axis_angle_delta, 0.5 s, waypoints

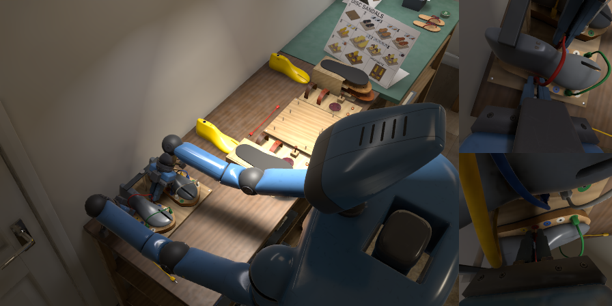R 716 26 895, 4 52 -85, -100 3 -3, 11. L 742 134 891, 7 -53 -84, -99 -12 -1, 11. Base. Camera -119 680 2285, 40 -54 -75, -80 -60 0

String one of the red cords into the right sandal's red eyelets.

right position: 0.1 0.0 -0.6; rotation: 1.00 0.06 0.00 1.8; gripper: 0.0
left position: 0.0 0.0 -0.6; rotation: -0.95 -0.30 0.00 1.6; gripper: 0.0
base: 0.0 0.0 0.0
